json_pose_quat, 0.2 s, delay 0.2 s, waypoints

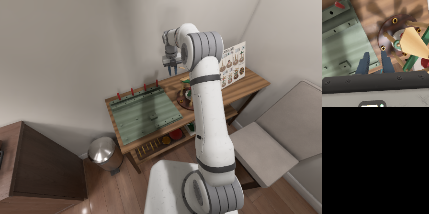R 695 163 246, 2 -13 -99, 28 -95 13, 26. Camera -2 159 776, 61 7 -79, 12 -99 0
{"arm": {"position": [0.695, 0.163, 0.246], "rotation": [0.066, 0.987, 0.143, 0.000], "gripper": 0.026}}

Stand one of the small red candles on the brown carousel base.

{"arm": {"position": [0.721, 0.205, 0.212], "rotation": [0.067, 0.996, 0.013, 0.052]}}
